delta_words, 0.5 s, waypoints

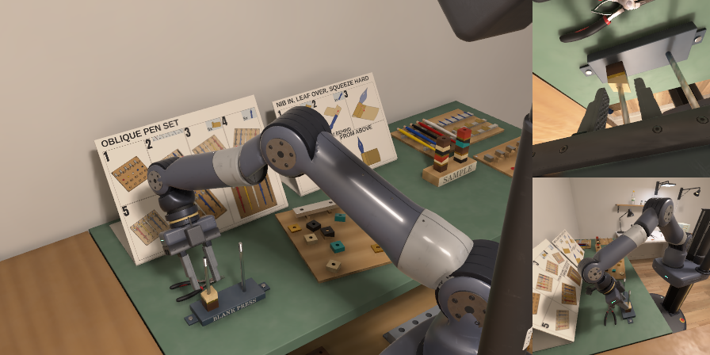R -161 803 923, 29 85 -45, 85 -1 53, 36. Base. Camera 876, -2 52 85, 100 4 0

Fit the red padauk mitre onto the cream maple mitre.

R right 70 up 14 away 68 cw 3 B500500500
